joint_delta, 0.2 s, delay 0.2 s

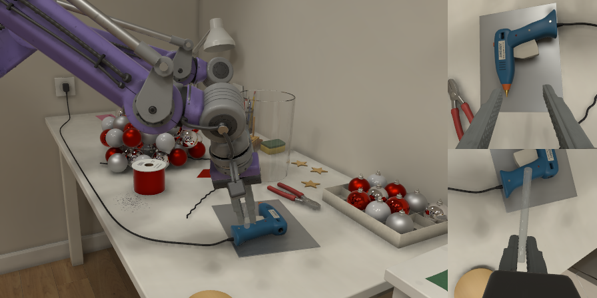R joints 24 18 119 23 68 -87, 490 -326 128, 36 19 -92, 81 -55 20, 10. L joints -16 45 99 21 72 87, 617 -100 123, 8 -42 -91, -96 20 -18, 53. Torso joints 276. Camera 109 -889 496, 47 82 -33, 87 -49 3

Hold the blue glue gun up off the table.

R499497500499498501490 L455654410418501548500
